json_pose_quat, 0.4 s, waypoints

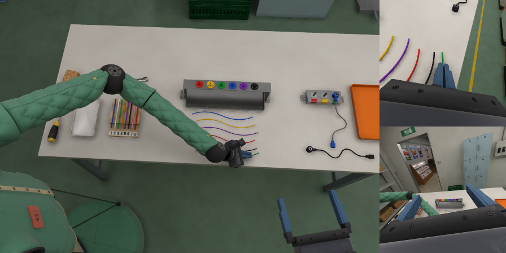R 730 -447 1409, 47 88 -7, 88 -47 2, 110. L 886 -215 815, 68 -36 -64, -47 -88 0, 2. Camera 464 -369 2114, 21 30 -93, 80 -60 -1
{"right": {"position": [0.730, -0.447, 1.409], "rotation": [0.344, -0.623, -0.382, -0.589], "gripper": 0.110}, "left": {"position": [0.886, -0.215, 0.815], "rotation": [0.102, 0.878, -0.220, 0.412], "gripper": 0.002}}

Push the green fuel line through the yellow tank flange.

{"right": {"rotation": [0.343, -0.623, -0.383, -0.589]}, "left": {"position": [0.886, -0.215, 0.813], "rotation": [0.103, 0.880, -0.215, 0.410], "gripper": 0.000}}
